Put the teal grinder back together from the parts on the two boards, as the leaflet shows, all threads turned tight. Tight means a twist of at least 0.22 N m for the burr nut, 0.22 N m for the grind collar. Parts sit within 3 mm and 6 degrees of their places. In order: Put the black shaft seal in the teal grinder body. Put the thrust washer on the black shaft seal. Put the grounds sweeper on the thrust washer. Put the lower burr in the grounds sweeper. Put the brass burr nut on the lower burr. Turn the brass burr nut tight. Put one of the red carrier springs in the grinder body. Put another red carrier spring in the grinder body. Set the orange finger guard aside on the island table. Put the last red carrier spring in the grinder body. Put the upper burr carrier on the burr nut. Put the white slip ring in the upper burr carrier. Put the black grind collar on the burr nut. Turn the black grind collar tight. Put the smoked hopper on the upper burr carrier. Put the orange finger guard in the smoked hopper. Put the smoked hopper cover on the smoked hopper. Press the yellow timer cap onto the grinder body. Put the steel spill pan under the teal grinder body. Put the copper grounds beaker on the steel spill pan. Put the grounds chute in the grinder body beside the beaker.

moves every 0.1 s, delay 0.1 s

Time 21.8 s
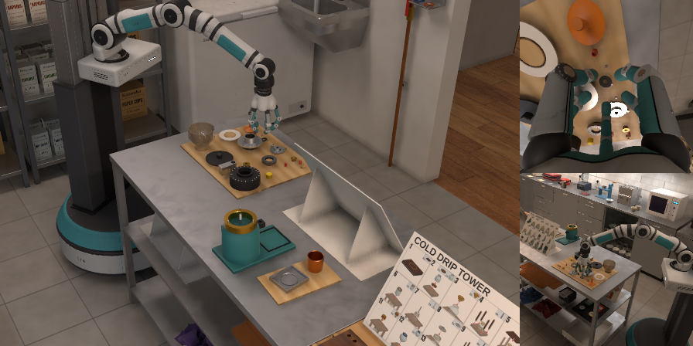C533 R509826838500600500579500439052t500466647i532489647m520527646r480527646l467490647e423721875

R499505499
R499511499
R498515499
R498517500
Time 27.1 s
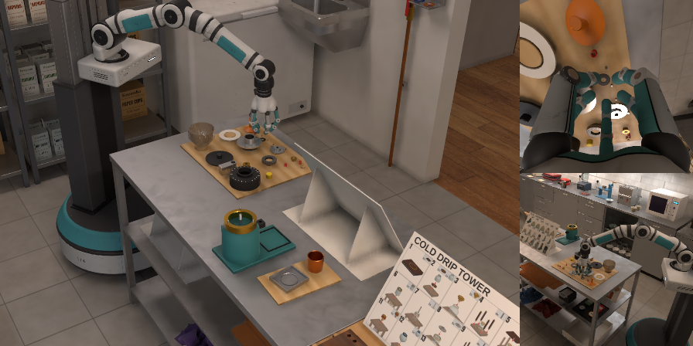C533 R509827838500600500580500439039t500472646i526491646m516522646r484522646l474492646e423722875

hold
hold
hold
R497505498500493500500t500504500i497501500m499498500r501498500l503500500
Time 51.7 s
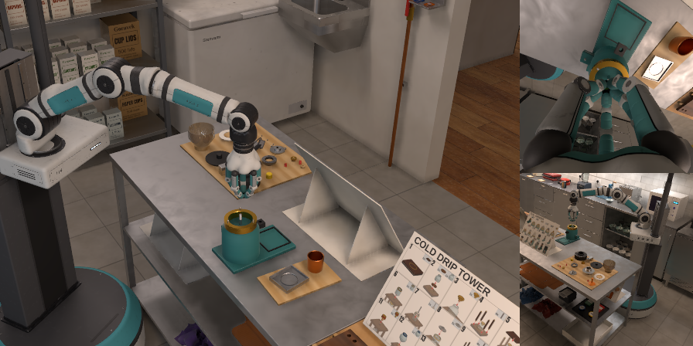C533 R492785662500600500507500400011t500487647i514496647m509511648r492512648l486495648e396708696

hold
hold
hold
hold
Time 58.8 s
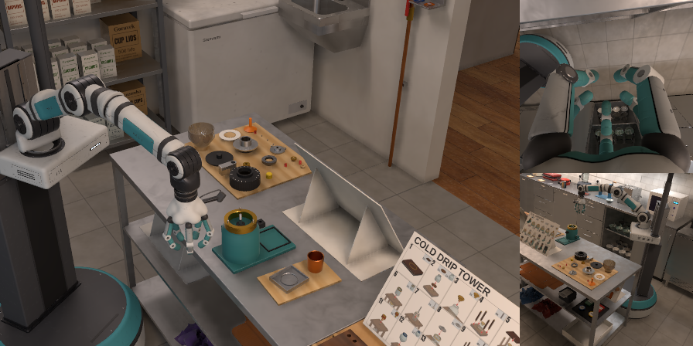C533 R456785601500600500455500411048t500468647i530490646m518526646r481526646l470490646e381709670

R499498502500500500500 B472515501
B465519501
B460522501
B455525502
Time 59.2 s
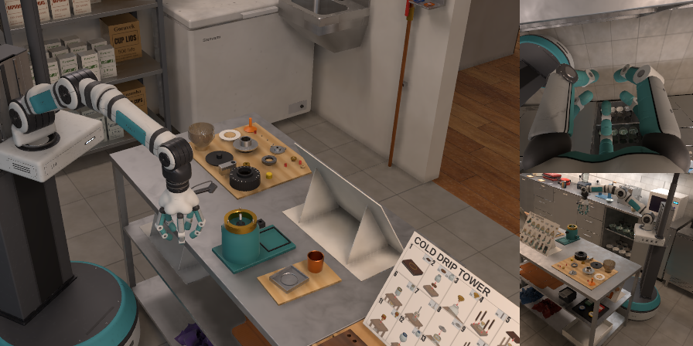C533 R449784613500600500455500411048t500468647i530490646m518526646r481526646l470490646e374709681

B450528502
B446530502
B442532502
B440533502
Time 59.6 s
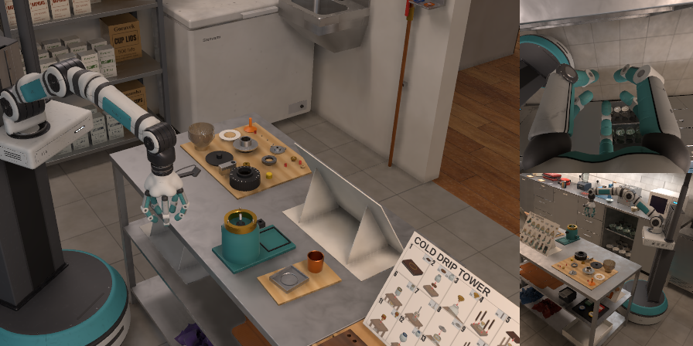C533 R436784634500600500456500410048t500468647i530490646m518526646r481526646l470490646e360709702

B439534502
B439534502
B439534502
B440533502
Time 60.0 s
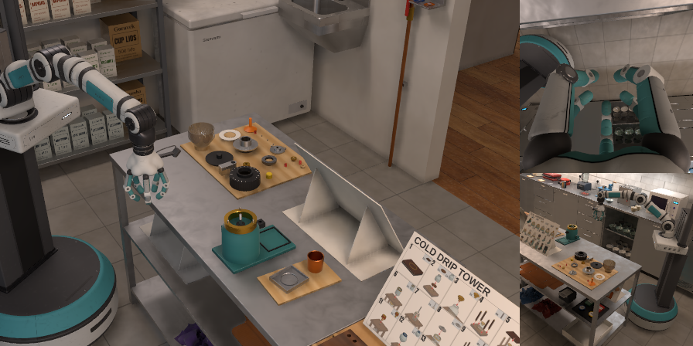C533 R419784660500600500456500410048t500468647i530490646m518526646r481526646l470490646e343710727

B442532502
B445530502
B449528502
B453526502
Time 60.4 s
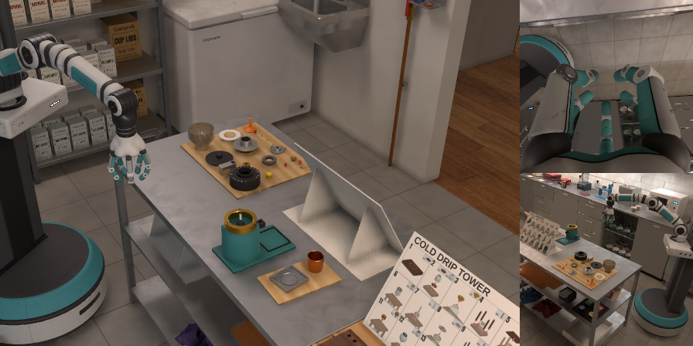C533 R403784685500600500457500410048t500468647i530490646m518526646r481526646l470490646e327710752

B458523502
B464520502
B470517501
B477513500
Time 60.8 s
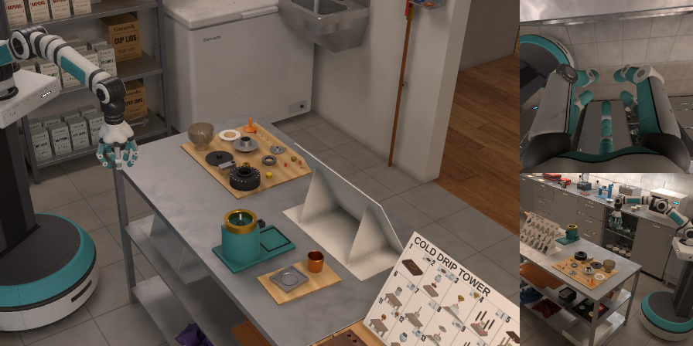C533 R391784703500600500457500410048t500468647i530490646m518526646r481526646l470490646e315710769

B484509500
B491505501
B498502501
B503504500
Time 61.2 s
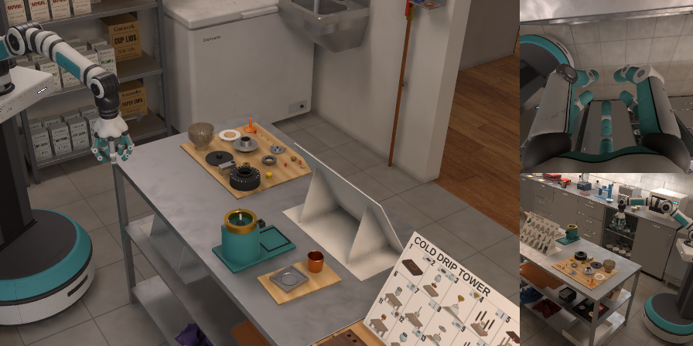C533 R386784710500600500457500410048t500468647i530490646m518526646r481526646l470490646e310710777

B507509499
B510515500
R499498503 B513521500
B516526500
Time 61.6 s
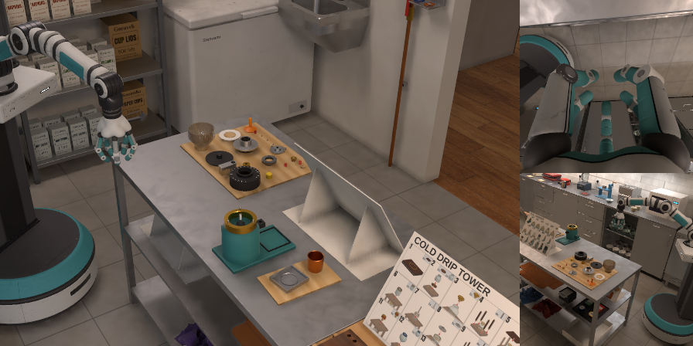C533 R390784712500600500457500410048t500468647i530490646m518526646r481526646l470490646e314710779

B519531500
B522536500
B525540499
B528543499
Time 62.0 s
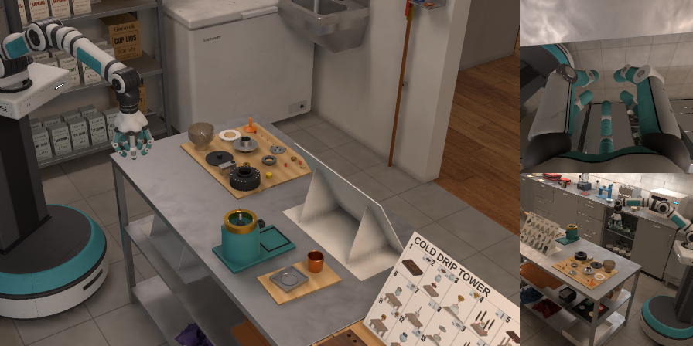C533 R403784721500600500457500410048t500468647i530490646m518526646r481526646l470490646e327710787

B530547500
B532551500
B534554500
B535556499
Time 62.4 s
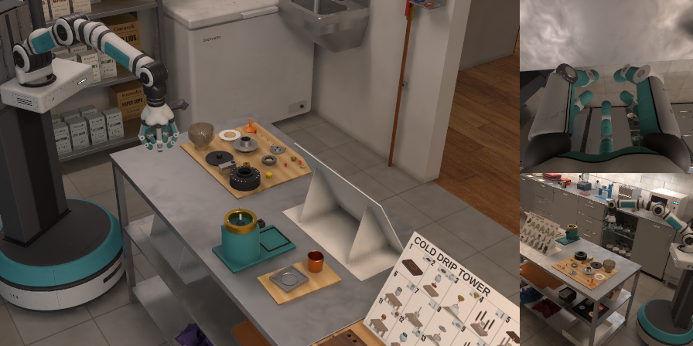C533 R423784734500600500457500410048t500468647i530490646m518526646r481526646l470490646e347710800

B536558499
B538559500
B539560500
B539561499
